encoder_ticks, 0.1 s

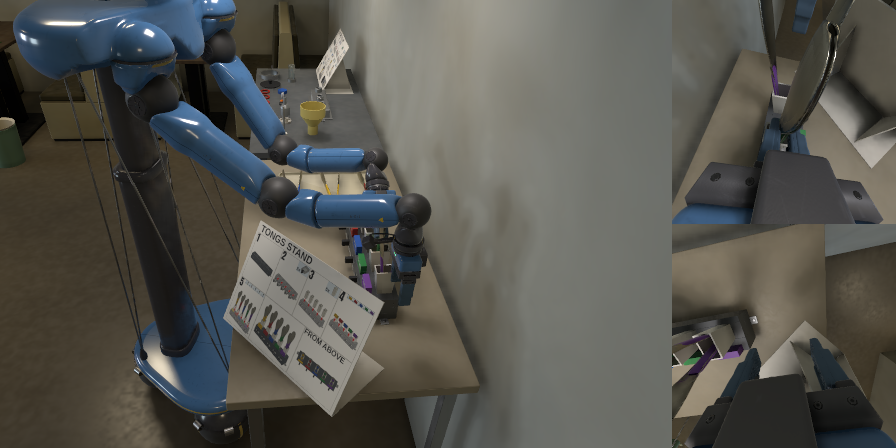R joints 12 53 52 0 -105 -27, 691 -351 217, 0 0 -100, 25 -97 0, 71. L joints -17 31 73 43 -77 -57, 633 -111 196, 18 -75 -64, -97 -25 1, 15. Torso joints 717. Base. Camera 623 -1194 992, -9 81 -58, 99 14 4
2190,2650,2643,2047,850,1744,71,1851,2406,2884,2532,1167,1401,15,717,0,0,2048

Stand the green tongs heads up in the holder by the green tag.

2190,2653,2638,2047,852,1744,71,1850,2409,2874,2528,1166,1402,7,717,0,0,2048
